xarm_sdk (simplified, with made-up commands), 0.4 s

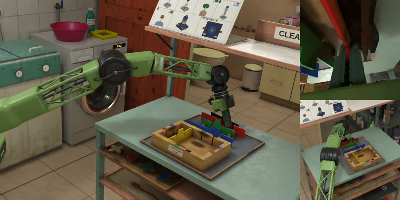R 1201 25 36, 28 -34 -90, 78 63 0, 3. Base. Camera 611 -1364 767, 14 91 -39, 99 -13 7
arm.set_servo_cartesian([1200.8, 25.1, 36.0, -179.9, 26.1, 129.1])
arm.set_gripper_position(26)
base.move(0.0, 0.0, 0.0)

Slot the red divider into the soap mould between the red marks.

arm.set_servo_cartesian([1200.8, 25.1, 39.7, -179.9, 26.1, 129.1])
arm.set_gripper_position(0)
